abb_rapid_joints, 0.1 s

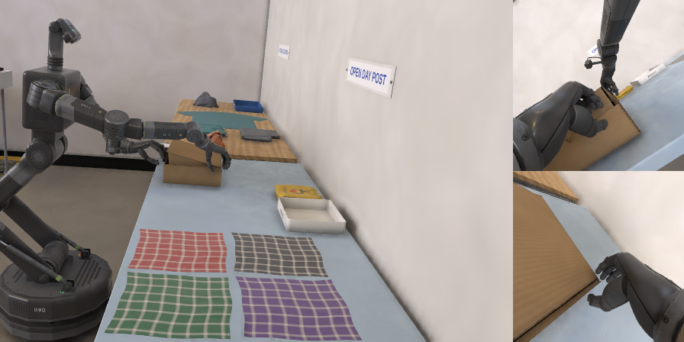R joints 77 19 -63 34 82 -43 -25, 749 -181 95, 18 10 -98, 85 48 21, 43, tips 15 19 125, 21 80 125, 4 74 125, -13 74 122, -28 77 109. L joints 40 5 -78 98 -48 -71 80, 490 -125 98, 78 -17 -61, -59 13 -79, 27, tips 14 -27 125, 21 -67 125, 4 -71 126, -12 -66 121, -28 -67 109. Torso joints 279. Base. Camera 666 -2190 674, 12 95 -28, 99 -10 10
T_ROB_R: MoveAbsJ [76.8,18.6,-62.6,34.5,82.2,-43.3,-25.4], vmax, fine, tool0;
T_ROB_R: g_MoveTo 42.6;
T_ROB_R: Set_thumb [15.3,19.5,124.6];
T_ROB_R: Set_index [21.2,80.4,125.4];
T_ROB_R: Set_middle [4.0,73.6,125.1];
T_ROB_R: Set_ring [-12.6,74.3,121.6];
T_ROB_R: Set_little [-27.9,77.3,109.4];
T_ROB_L: MoveAbsJ [40.3,5.3,-78.4,98.4,-48.2,-71.1,79.8], vmax, fine, tool0;
T_ROB_L: g_MoveTo 26.5;
T_ROB_L: Set_thumb [14.5,-27.4,124.8];
T_ROB_L: Set_index [21.2,-66.6,125.4];
T_ROB_L: Set_middle [4.1,-71.3,125.6];
T_ROB_L: Set_ring [-12.2,-65.7,121.2];
T_ROB_L: Set_little [-27.6,-66.8,109.3];
Set_torso [279.2];
Set_base [0.0,0.0,0.0];

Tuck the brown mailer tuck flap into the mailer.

T_ROB_R: MoveAbsJ [80.0,22.8,-69.4,44.9,79.2,-44.9,-11.6], vmax, fine, tool0;
T_ROB_R: g_MoveTo 36.9;
T_ROB_R: Set_thumb [15.3,23.5,124.6];
T_ROB_R: Set_index [21.6,81.2,125.5];
T_ROB_R: Set_middle [4.0,68.5,125.1];
T_ROB_R: Set_ring [-12.6,69.2,121.6];
T_ROB_R: Set_little [-27.9,73.2,109.4];
T_ROB_L: MoveAbsJ [37.8,8.2,-79.9,103.5,-51.6,-73.7,79.8], vmax, fine, tool0;
T_ROB_L: g_MoveTo 34.2;
T_ROB_L: Set_thumb [14.5,-24.7,124.8];
T_ROB_L: Set_index [21.2,-69.1,125.5];
T_ROB_L: Set_middle [4.1,-76.5,125.1];
T_ROB_L: Set_ring [-12.2,-70.1,121.8];
T_ROB_L: Set_little [-27.6,-71.7,109.3];
Set_base [-0.2,0.1,0.0];
